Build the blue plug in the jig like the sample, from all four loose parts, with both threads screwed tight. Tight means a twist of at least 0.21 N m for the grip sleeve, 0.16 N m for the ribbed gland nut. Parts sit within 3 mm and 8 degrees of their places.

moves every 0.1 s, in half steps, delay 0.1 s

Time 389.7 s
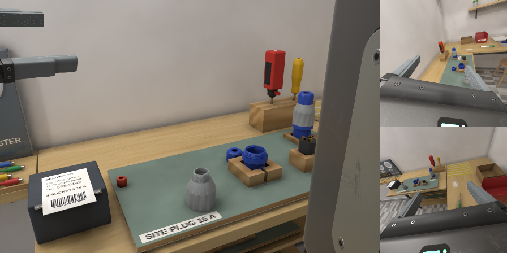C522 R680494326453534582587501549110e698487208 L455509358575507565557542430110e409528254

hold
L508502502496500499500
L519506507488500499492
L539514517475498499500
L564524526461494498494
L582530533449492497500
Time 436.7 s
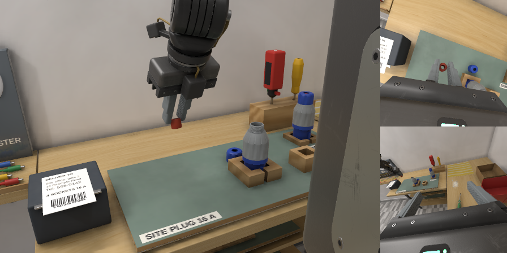C522 R680494326453534582587501549110e698487208 L493550388480589540589499546020e461451347

L578488511511556497500
L580492509513554497500
L589494510516554500500
L592496511520554501500
L594500511522548502500e525518513
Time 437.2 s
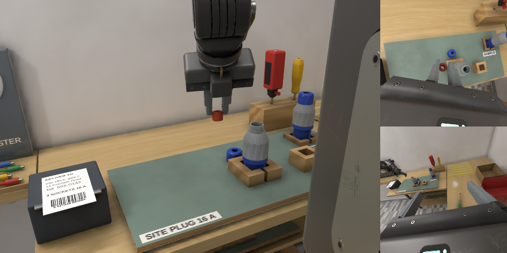C522 R680494326453534582587501549110e698487208 L515548390505584555600496497020e460454348

L589504508520542501500
L569506506516528502500
L545504504510516501500
L520504501
L504500499500502500500
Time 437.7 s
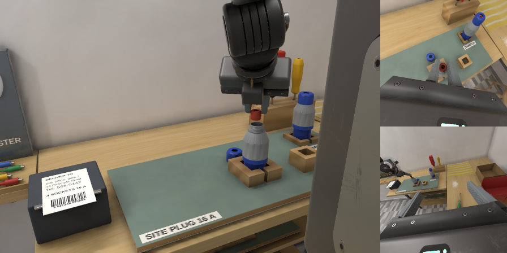C522 R680494326453534582587501549110e698488208 L532549392520576562595500470020e466459351

hold
hold
L499508502
L501516502
L499520502
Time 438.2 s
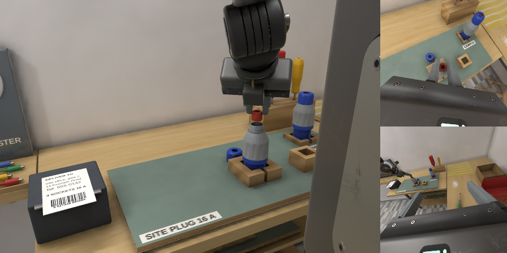C522 R680494326453534582587501549110e698488208 L532550392520576562595500469020e467460351

L498518499
L498514499
L501512498500500500514
L501508498
L500504500
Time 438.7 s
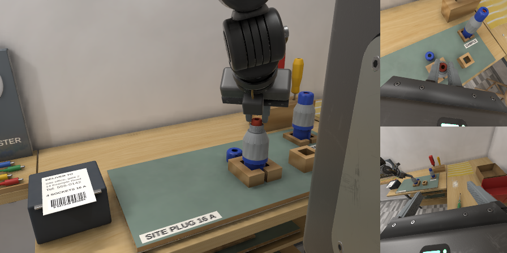C522 R680494326453534582587501549110e698488208 L532554392520576562595500470022e467463352

hold
hold
hold
L500488500
L499476502498498499507
L492476514485488496500
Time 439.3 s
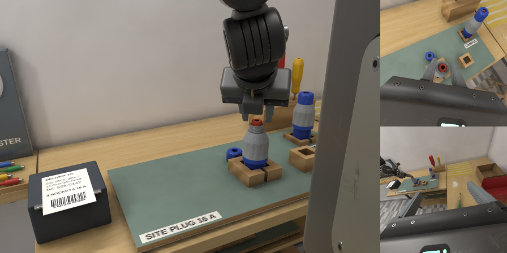C522 R680494326453534582587501549110e698488208 L532552392520576562595500470034e467463352

L484488529471478492515
L480512536461468489500
L480534534457464490508e520516510
L484544529456462492500e534522513
L485544523457460497504
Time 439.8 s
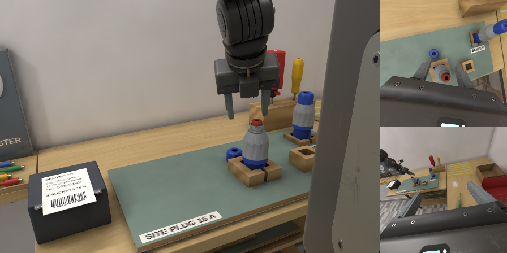C522 R680494326453534582587501549110e698487208 L528554400513590541599488496057e468462352

L485548519459458499500
L487548519462460502500
L485552517464462505500
L488552515467464506500
L491544512478472506500
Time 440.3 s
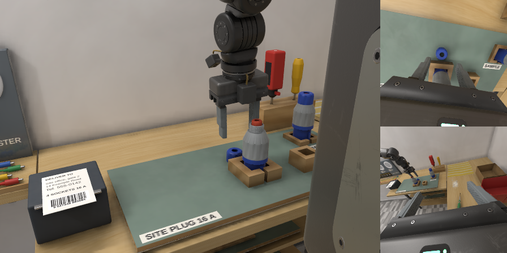C522 R680494326453534582587501549110e698487208 L525567405503600509594494535062e483472356

L496532507486482505500
L497516503
hold
L498500501500500500500
hold
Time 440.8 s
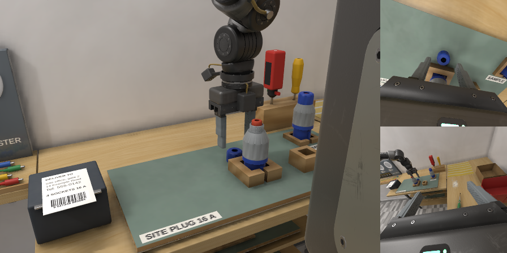C522 R680494326453534582587501549110e698487208 L524573406500600500589500545062e494480356

hold
L500508500500500500497
L500516500
L500530500
L499540502502500501491
